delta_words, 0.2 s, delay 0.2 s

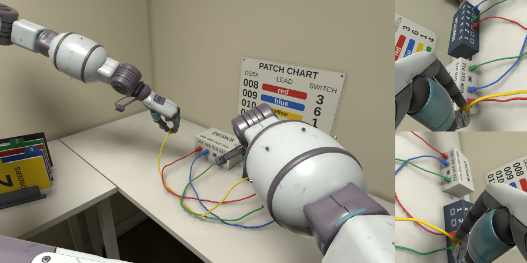R 178 438 635, 42 90 12, -18 -4 98, 2, tips 20 41 153, 25 70 155, 9 56 79. L -101 442 927, 13 91 40, -97 4 22, 1, tips 20 -43 153, 24 -72 155, 9 -56 79. Base. Camera 611, 0 44 90, 100 -1 0

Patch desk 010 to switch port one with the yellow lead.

R left 5 down 5 away 57 ccw 16 close 2t504517495i502485495m500500500 L right 57 down 3 near 12 tipnear 1 cw 14 close 1t503483495i502516494m500500500 B500500500
